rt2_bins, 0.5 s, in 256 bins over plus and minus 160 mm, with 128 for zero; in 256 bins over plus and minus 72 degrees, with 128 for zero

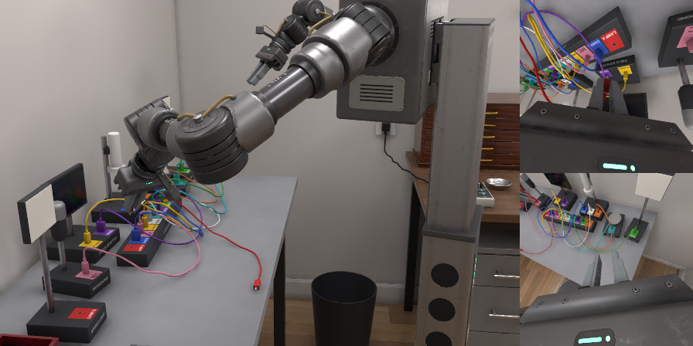R 539 -269 342, 46 54 -71, 76 -65 0, 20. L 561 356 147, 55 -23 -81, 41 91 3, 12. Base. Camera -231 1382 625, 39 -87 -31, -91 -41 -2

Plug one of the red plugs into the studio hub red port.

0 128 128 128 128 128 128 209 128 130 82 127 131 134 255 128 128 128
